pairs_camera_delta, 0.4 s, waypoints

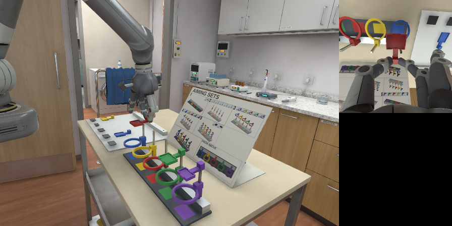R -87 11 808, 4 92 39, -54 -31 78, 10, tips 0 -18 175, 30 103 173, 0 15 177, -30 95 176. Base. Camera 431, 5 -96 -29

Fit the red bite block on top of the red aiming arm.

position x=+57 y=+29 z=-96 rotation rx=-0.1 ry=+0.2 rz=+0.0 grip=-10 thumb thumb_x=+0 thumb_y=+17 thumb_z=-7 index index_x=+0 index_y=+6 index_z=-4 middle middle_x=+0 middle_y=-25 middle_z=-12 ring ring_x=+0 ring_y=+0 ring_z=+0 | base forward=+0 left=+0 turn_left=+0.0
